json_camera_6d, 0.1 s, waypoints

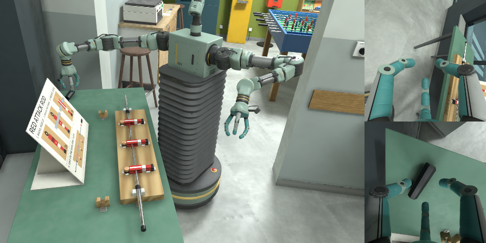R -696 -214 1795, -6 85 53, 100 5 2, 66, tips 0 -41 146, 35 21 147, -36 21 147. L 242 55 1325, -26 94 -22, -17 -27 -95, 49, tips 0 32 147, 28 -16 147, -28 -16 147. Base. Camera 1695, 6 -85 -53
{"right": {"position": [-0.696, -0.214, 1.795], "rotation": [0.009, -0.527, 0.850, 0.998, 0.052, 0.022], "gripper": 0.066, "thumb": [0.000, -0.041, 0.146], "index": [0.035, 0.021, 0.147], "middle": [-0.036, 0.021, 0.147]}, "left": {"position": [0.242, 0.055, 1.325], "rotation": [0.949, 0.211, -0.233, -0.172, -0.270, -0.947], "gripper": 0.049, "thumb": [0.000, 0.032, 0.147], "index": [0.028, -0.016, 0.147], "middle": [-0.028, -0.016, 0.147]}, "base": [0.000, 0.000, 0.000]}

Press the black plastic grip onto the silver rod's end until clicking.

{"right": {"position": [-0.698, -0.214, 1.797], "rotation": [0.011, -0.528, 0.849, 0.998, 0.057, 0.022], "gripper": 0.067, "thumb": [0.000, -0.041, 0.146], "index": [0.035, 0.021, 0.146], "middle": [-0.036, 0.021, 0.147]}, "left": {"position": [0.242, 0.055, 1.325], "rotation": [0.948, 0.214, -0.237, -0.176, -0.268, -0.947], "gripper": 0.050, "thumb": [0.000, 0.033, 0.147], "index": [0.029, -0.017, 0.147], "middle": [-0.029, -0.017, 0.147]}, "base": [0.000, 0.000, 0.000]}
